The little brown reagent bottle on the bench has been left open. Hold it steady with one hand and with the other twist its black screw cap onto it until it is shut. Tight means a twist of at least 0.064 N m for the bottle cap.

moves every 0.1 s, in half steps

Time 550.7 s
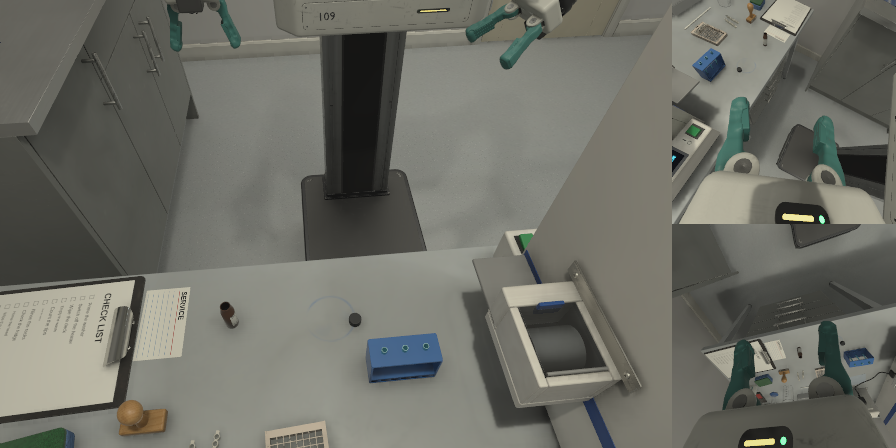C552 R450588406500600500600500509072e475492467 L554586400424556467463504593072e597500470

R500498503500500500472 L500498503
R498504494498502501500 L498500501
R497514481495506507500 L499500498500500500468
R496530461492514512500 L496502495499498498500
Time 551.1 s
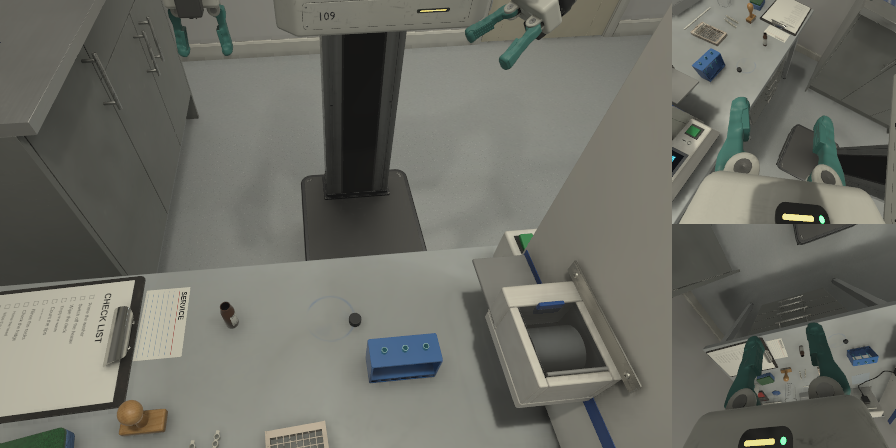C552 R450589405498600499600502507048e475492466 L554586400424556467463504593072e597500470

R494546441487522516500 L494504490496496498500
R495558425482528516500 L488506486496496498500
R502564416478530514500 L486506481496494498500
R509566418475532508500 L482508476495492497500
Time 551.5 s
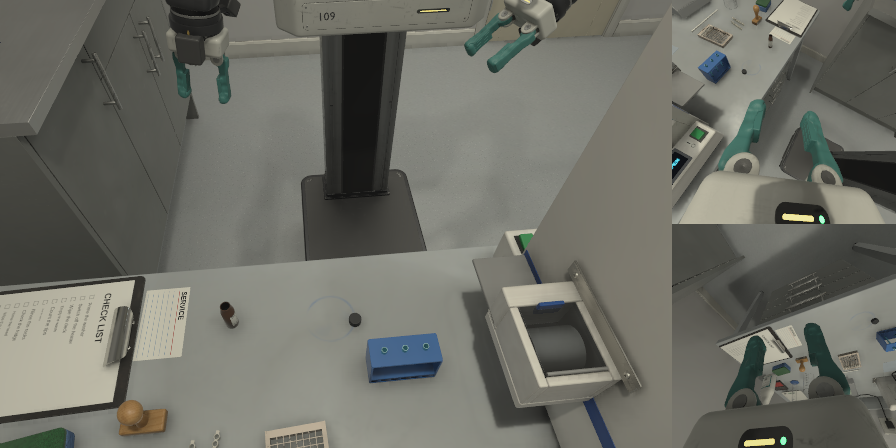C552 R449600392487599491599512490044e473495452 L552588397426556464461506592040e599501469

R516564420476534503500 L479510473492490497500
R518556426476534494500 L478512471492490497500
R520548432477534488500 L478512471492490497500
R519538446478534484500 L478512469493488498500
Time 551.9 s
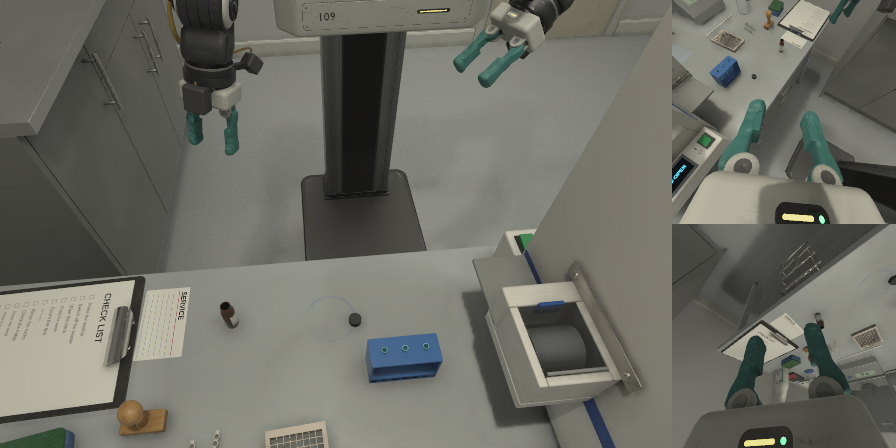C552 R453612375487597479593505464044e473501437 L548591390430556456454512588040e604506465

R517526462481532482500 L478512469493486498500
R512512477483532480500 L478510469495486497500
R507504486485532476500 L478510469496486498500
R505502493486534475500 L477510470496488498500
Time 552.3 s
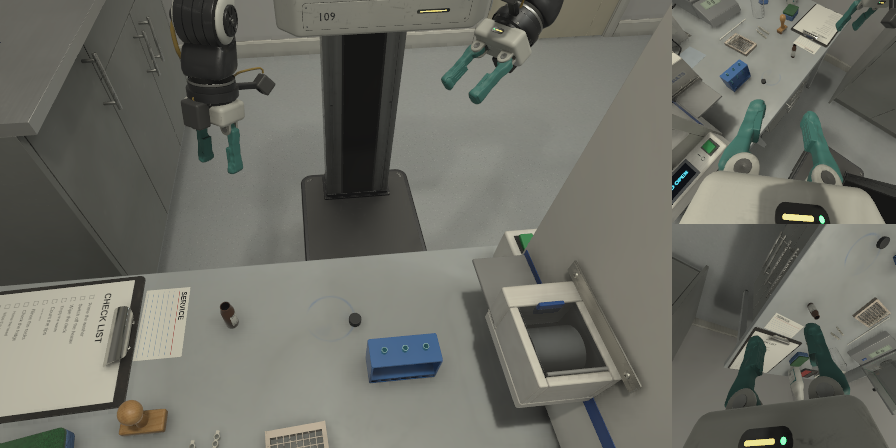C552 R455615370494596471582488445044e470504433 L543593383435555448447515583040e614515460

R503502495486532475500 L477512470497488500500
R505500496486532475500 L477512470499486498500
R503500495486532475500 L478512469499484498500
R503500495488532474500 L480510467499484498500
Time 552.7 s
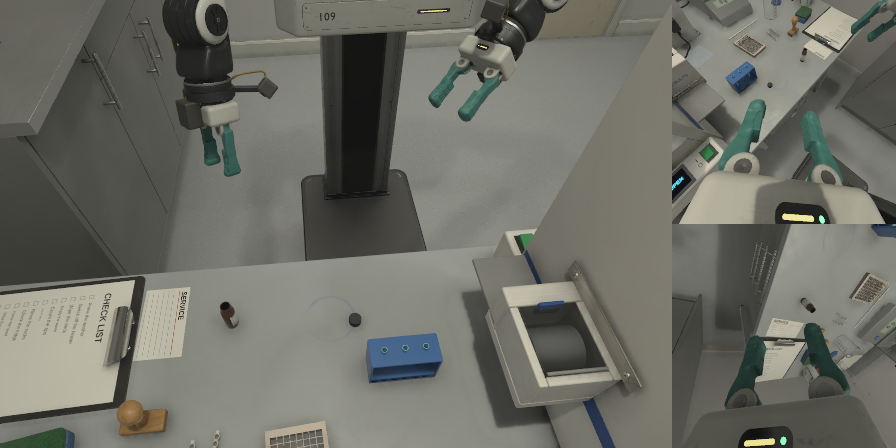C552 R456616369503593463565470430044e463504434 L539596377440555443440516578040e627540455

R503500495489532475500 L478510466500484500500
R502500493488532474500 L477512467501486502500
R502500493486532475500 L477512470501486502500
R503500495486532475500 L478512469503484500500
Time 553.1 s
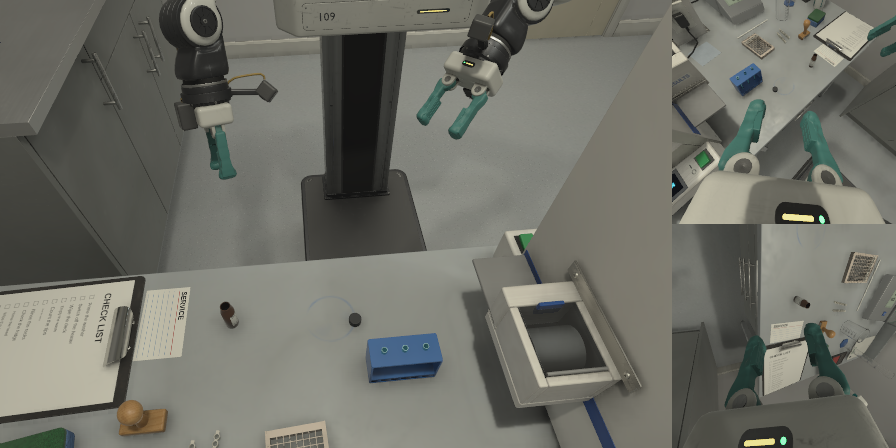C552 R457616368508589456545457422044e454506437 L535599371444556439434515574040e626553448

R503500495488532474500 L477510470504484499500
R503500495488530474500 L479510470504486499500
R500500494488530476500 L479512470504486499500
R502500496488530476500 L479512473506486500500
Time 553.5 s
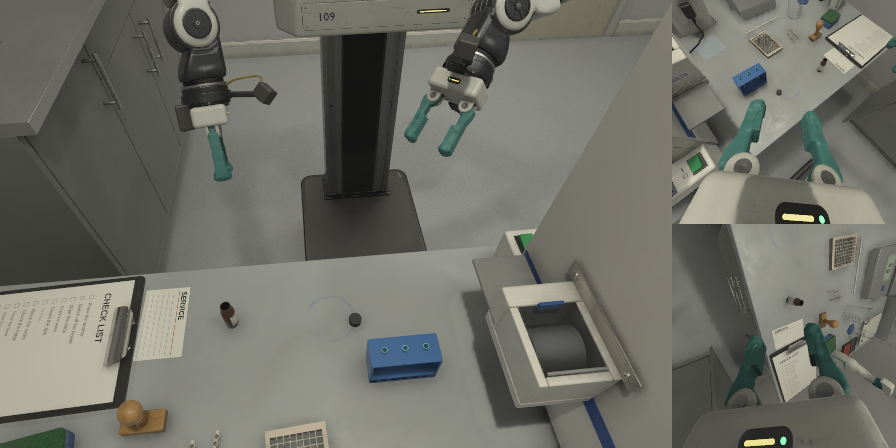C552 R457617366512583446517444419044e442510441 L530602364451559435426513567040e622559440

R503500495488532474500 L479512473506486500500
R503498495488532474500 L481510474507488499500
R502498493486532475500 L481510474507488499500
R503498495486532475500 L481510474507488499500
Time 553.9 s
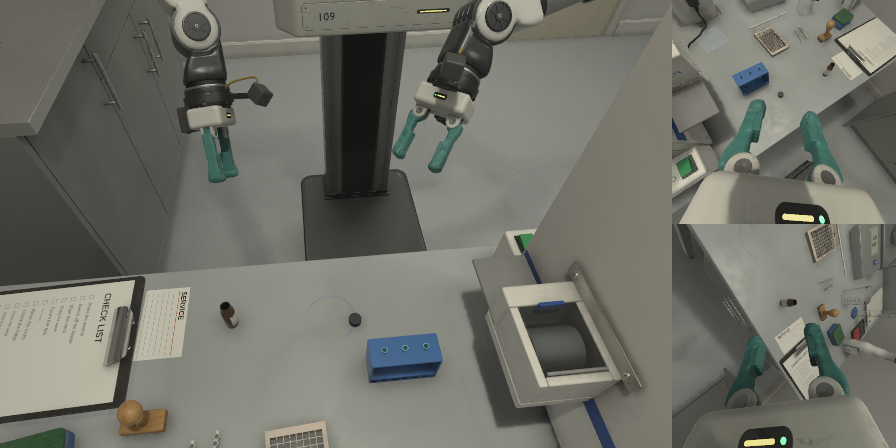C552 R457617365513576436489437423044e430518445 L526604359457562434421509561040e616561433

R503500495486532475500 L481512474508488501500
R502500496488532476500 L482510476510490499500
R502500496488532476500 L483510478510490499500
R503500495488532476500 L483510478509490498500
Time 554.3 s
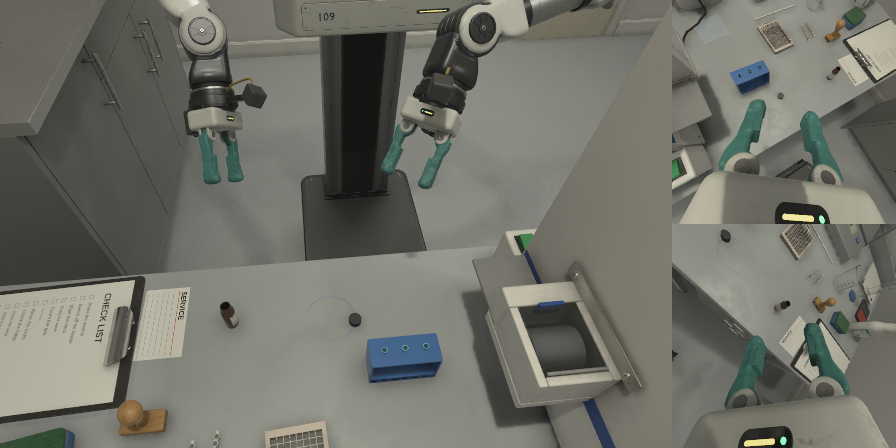C552 R458617363510569428463436433044e420529450 L522607353462567436417506556040e610562427

R503500495486532475500 L483510478510490496500
R500498494486532475500 L483508478510490496500
R502498496486532475500 L483508478511490498500
R503500495488532476500 L484510479511490498500
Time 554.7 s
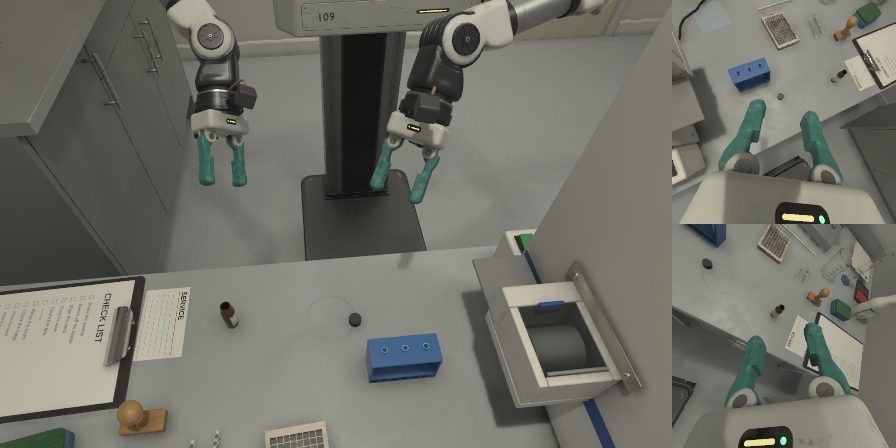C552 R458617362504561421439439449044e413543455 L519609348467572439414504550040e603561422

R503500492488530476500 L484510479510492496500
R504502483485530473500 L486510478510492496500
R507502475484526472500 L484508479510492496500
R508504467482524470500 L486508481511492498500
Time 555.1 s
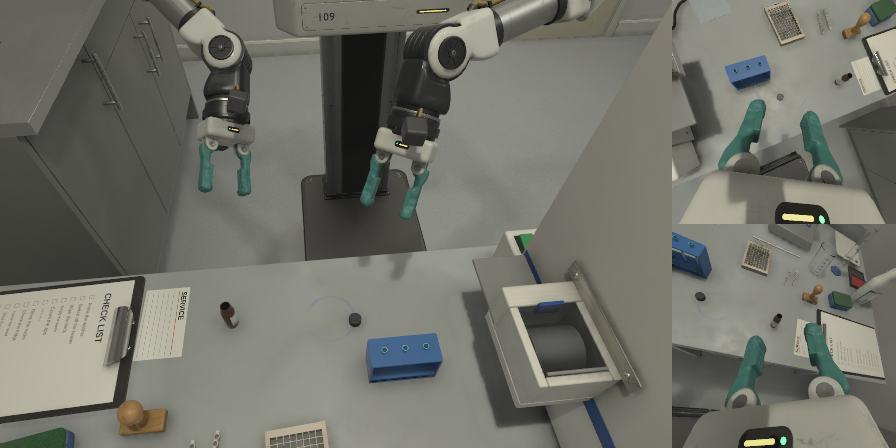C552 R459618358499553415421448468044e411558456 L515612344472577443411502546040e596561417

R510504462482522470500 L486508481513492497500
R508502461482522470500 L487510482512492495500
R505498464481522469500 L486510481512494495500
R501496465481522469500 L487508482512494495500
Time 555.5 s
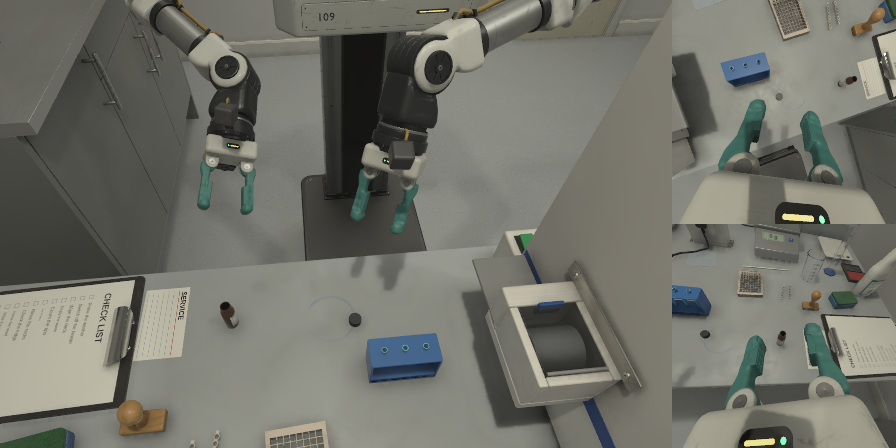C552 R460619350496544410408463486044e412574455 L512614339477583449409501542040e588561414

R498496467481522469500 L487508482512494495500
R495494467482522470500 L487506485510494496500
R492492470479520470500 L488506486509494498500
R489490472479520470500 L492504488506496498500
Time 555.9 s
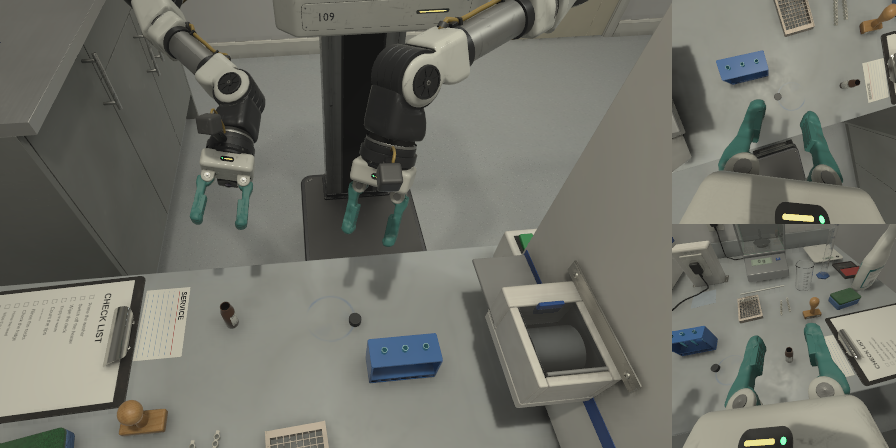C552 R458618343491534406402483503044e417587455 L510616336481587454408500538040e579562412

R486490475479520470500 L493504492506496498500
R487490479483518475500 L496502495504498499500
R493494485487514482500
R496496493492508491500 L502498499502500499500
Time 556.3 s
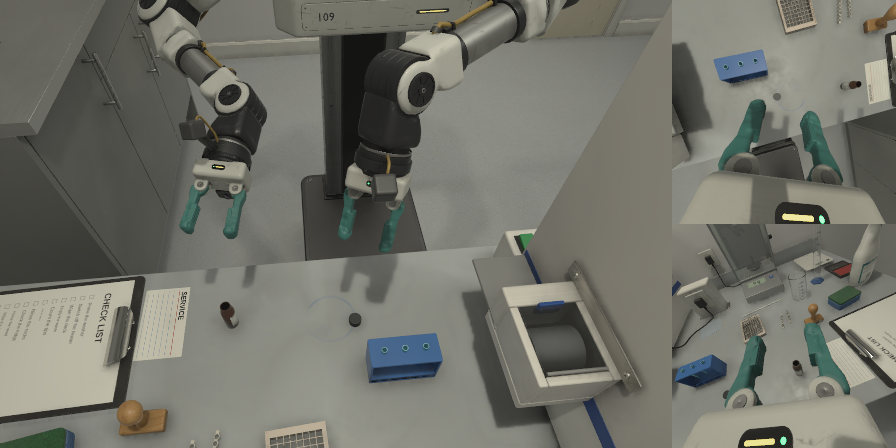C552 R456617339485527405401499515044e422597455 L509617335482588456407500537040e575563411

hold
hold
L501498504
hold
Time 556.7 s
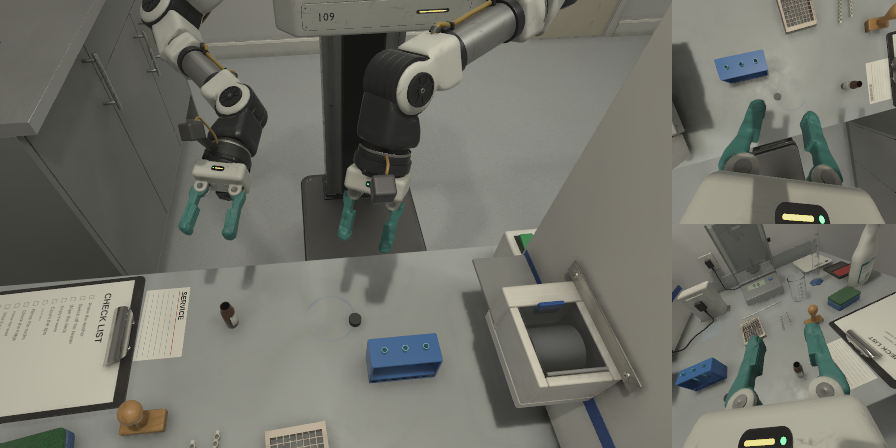C552 R456617339485526405401500516044e423598455 L509617335483588457407500537040e575562411

hold
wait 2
R503494503 L503496503
L504496505
R503494503
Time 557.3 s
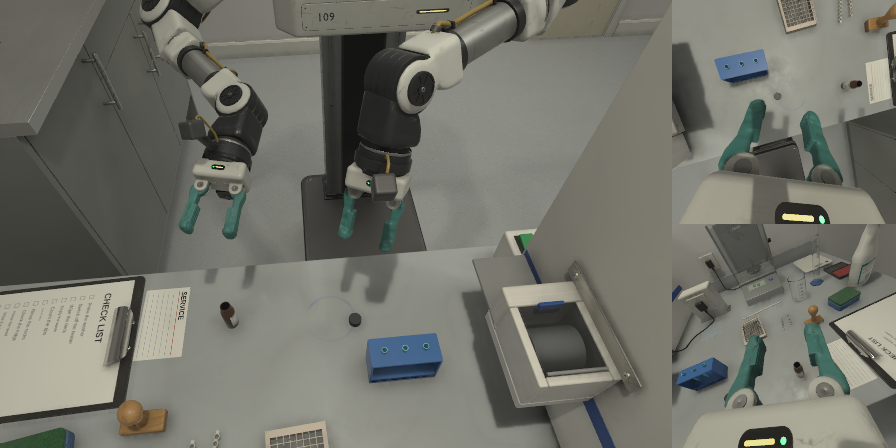C552 R456617339485526405401500516044e423598455 L509616335483588457407500537040e575562411

hold
hold
hold
R503502503 L501500502
R503510503e499512498 L501510502e500518500
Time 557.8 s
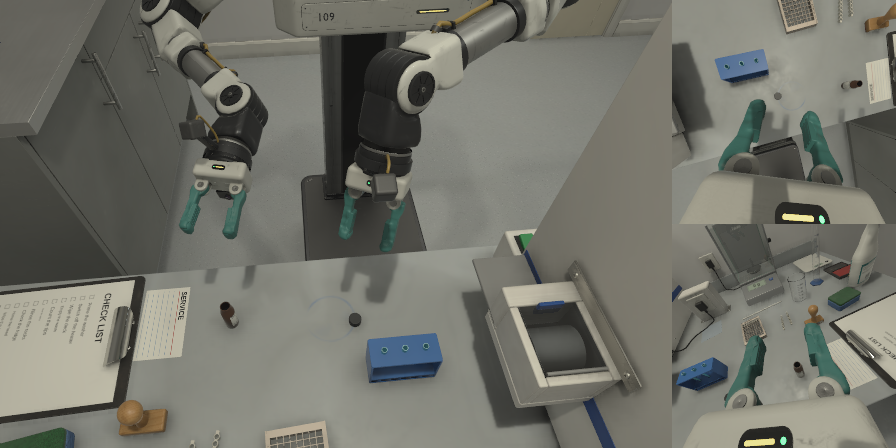C552 R456617339485526405401500516044e423598455 L509617335483588457407500537040e575562411

R501524502e499526498 L503524503e500534500
R501538502e499540498 L503540503e500546500
R501550502e503548500 L501550502e497550500
R503554503e503550500 L501554502e497550500
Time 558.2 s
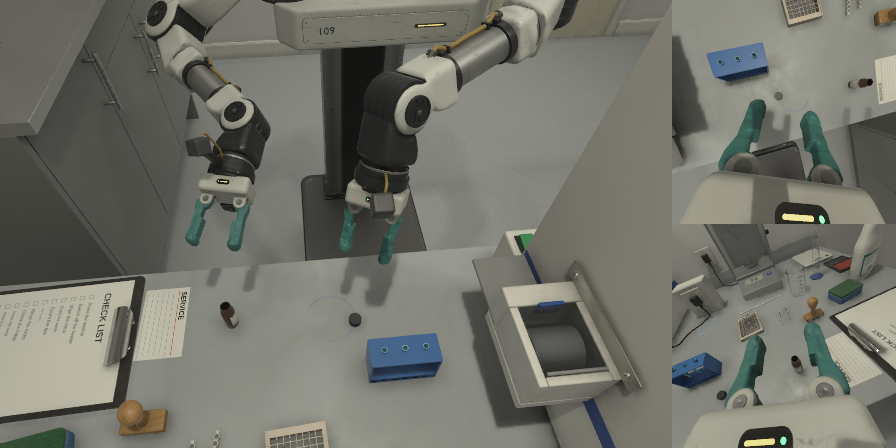C552 R456625339485526405401500516044e423605455 L509625335483588457407500537040e575570411

R501552502e503550500 L501552502e497550500
R501546502e502548499 L503546503e500548500
R501544502e502548499 L501544504e500548500
R503540503e499544498 L503540503e500544500
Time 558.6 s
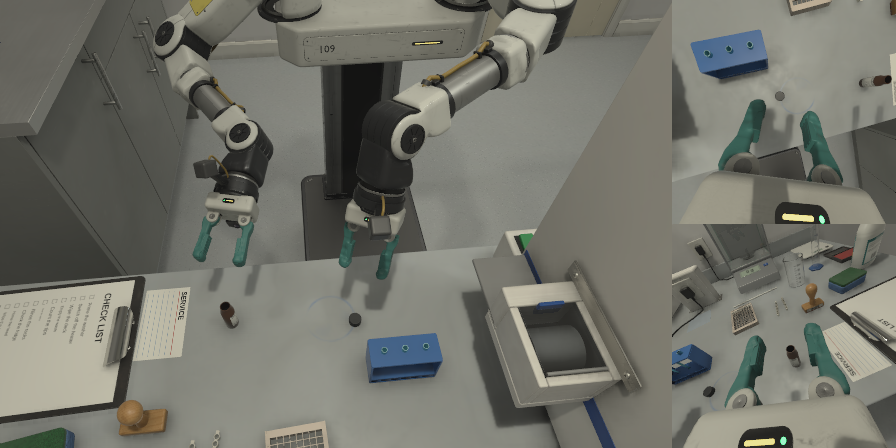C552 R456635339485526405401500516044e423614455 L509635335483588457407500537040e575579411

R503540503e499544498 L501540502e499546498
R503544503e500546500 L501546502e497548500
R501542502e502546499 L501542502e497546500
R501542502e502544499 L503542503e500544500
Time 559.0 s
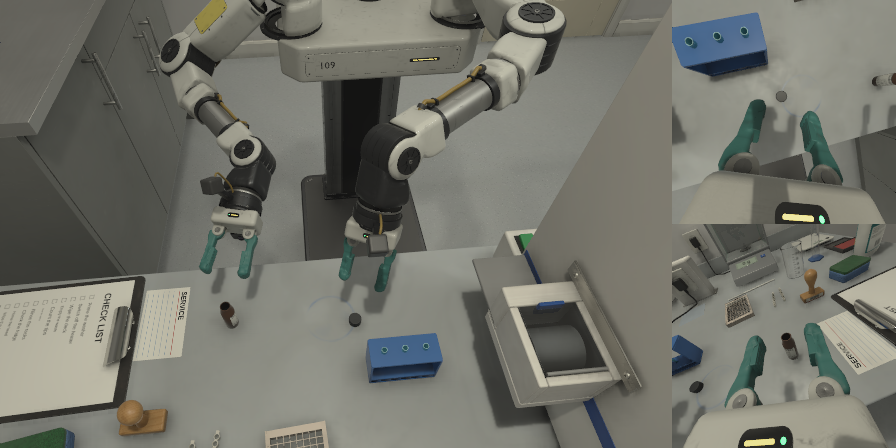C552 R456644339485526405401500516044e423623455 L509643335483588457407500537040e575588411

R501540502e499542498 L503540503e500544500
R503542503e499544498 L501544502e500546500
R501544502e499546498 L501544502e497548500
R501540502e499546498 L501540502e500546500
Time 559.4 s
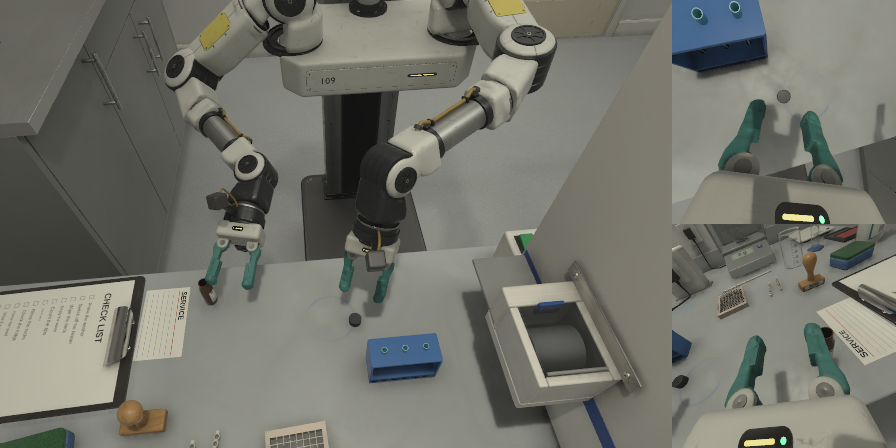C552 R456651339485526405401500516044e423632455 L509651335483588457407500537040e575597411

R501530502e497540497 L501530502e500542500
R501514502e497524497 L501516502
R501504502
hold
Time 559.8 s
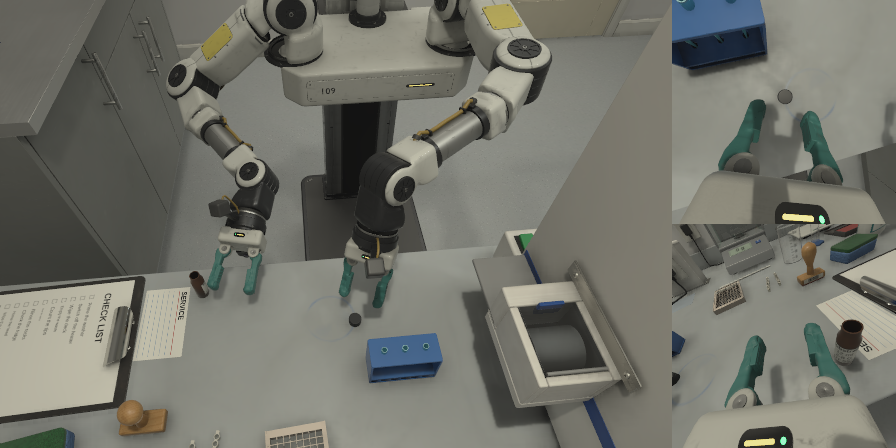C552 R456656339485526405401500516044e422637455 L509655335483588457407500537040e575602411

hold
hold
R503500516 L501500502
R505502533 L500502500
R502504554499502498500 L498508494
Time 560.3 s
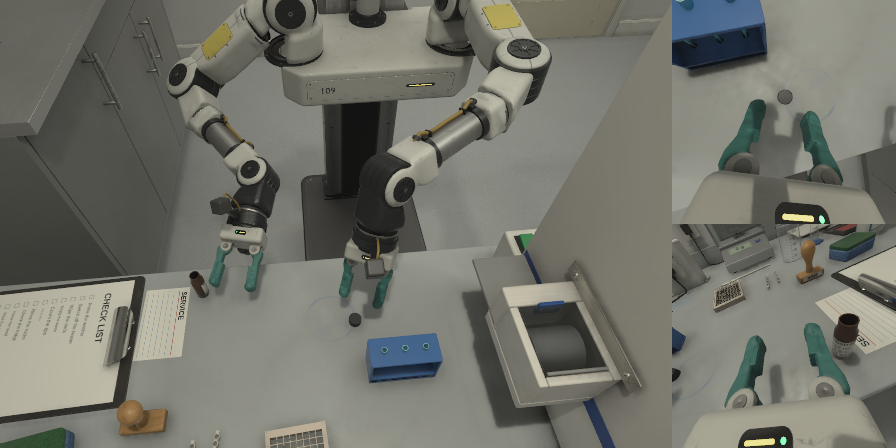C552 R456656342485526405401500516044e422637457 L509656335483588457407500537040e575602411

R493506565499504498500 L496514490
R466510556500510500500 L494520487
R444512536500514500500 L494522487498500501500
R437512515500516500500 L494524487
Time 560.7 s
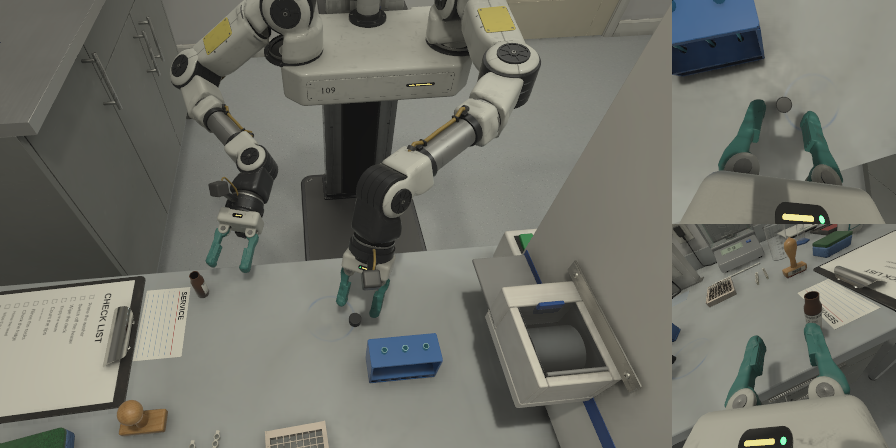C552 R452658351481526405402500520044e421638468 L508659332483589457407500537040e571605411

R446508499500514500500 L497522487
R464504483 L496520490
R479504473 L498516494
R489502469 L497510497
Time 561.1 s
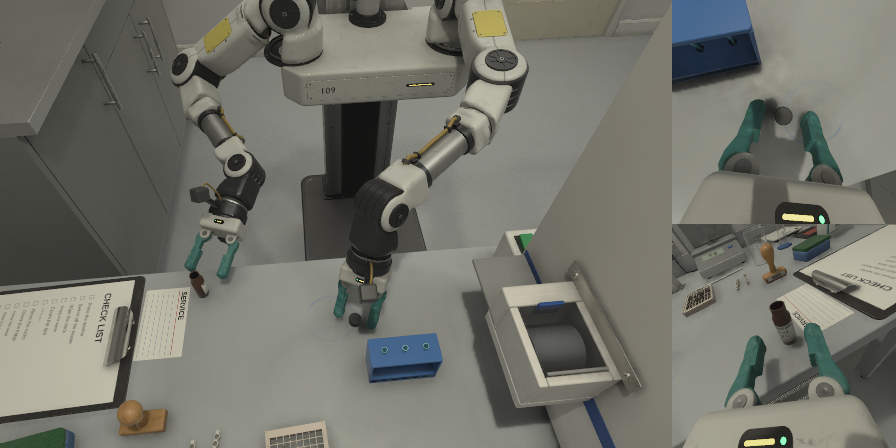C552 R442660349474526407404501527044e421638467 L506664330482588457407500537040e567607411

R491500471 L500508497
R496500477
R498500486 L500502500
hold
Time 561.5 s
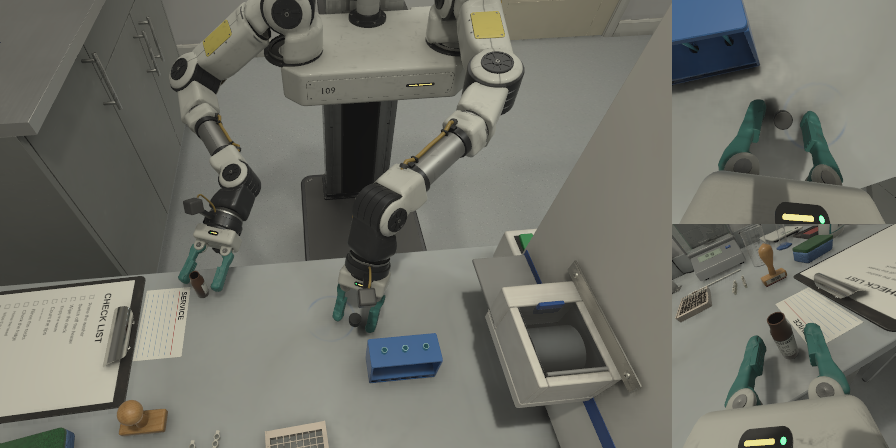C552 R441660344474526407404500527044e422638463 L506665329482588456407500537040e566608411

hold
R501496502
R500498500500500500460 L503498503500500500460
R500498500500500500460
R501498502500500500460
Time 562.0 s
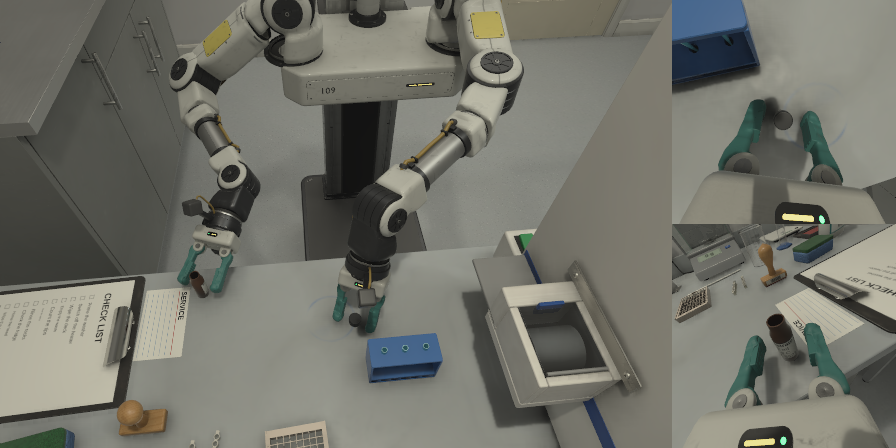C552 R441661343474526407404501527044e422638463 L506665329482588456407500537040e566608411

hold
hold
R501498502498500501472
hold
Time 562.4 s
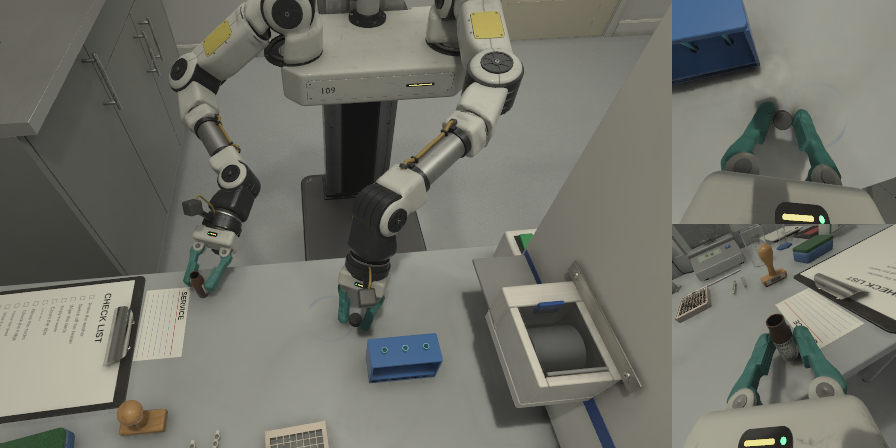C552 R441660343474526407404500527021e422638463 L506665329482588456407500537020e566608411

hold
hold
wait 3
R502492506 L502486506
R505486512 L505474512
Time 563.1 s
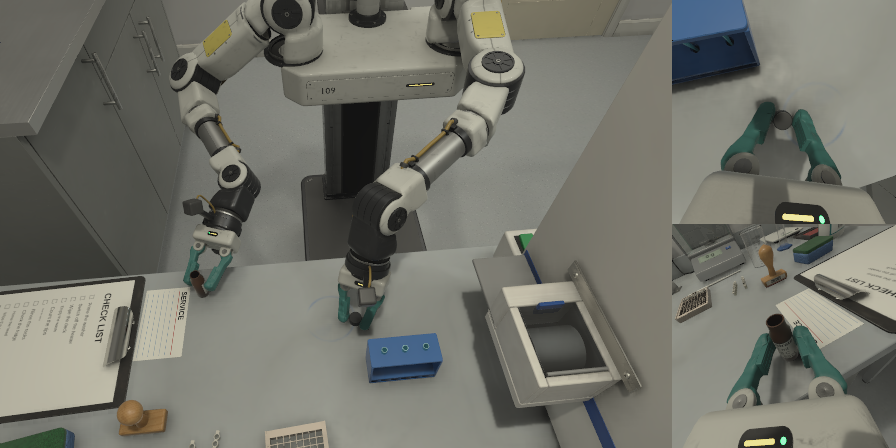C552 R441660344474526407404500527021e422638463 L506664329482588456407500537020e566607411

R514474519500498500500 L510458521500504500500
R524468524500496500500 L514452528500512500500
R547472523500492500500 L516454534500524500500
R568480518500486500500 L519462537500532500500
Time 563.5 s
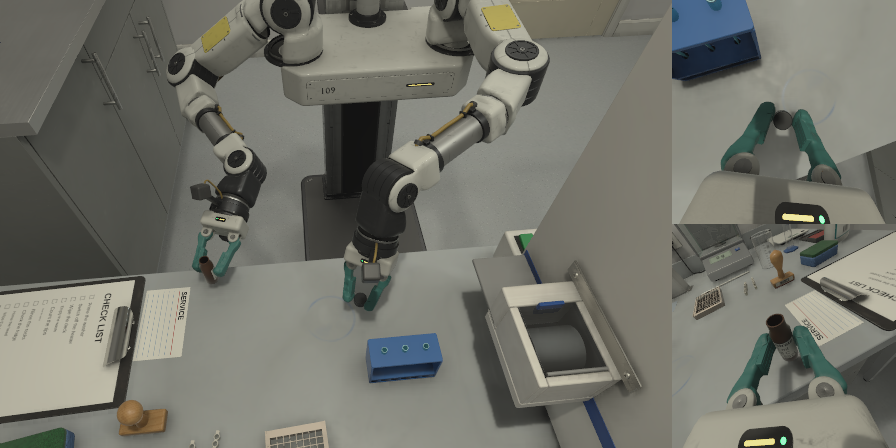C552 R447655348477526406403500524021e420636465 L508656334478588458411501547020e575603411

R588490513500482500500 L521468540500538500500
R597494511500480500500 L520470541500542500500
R603496512500478500500 L520470541503542500500
R601496510500476500500 L520472541503542500500
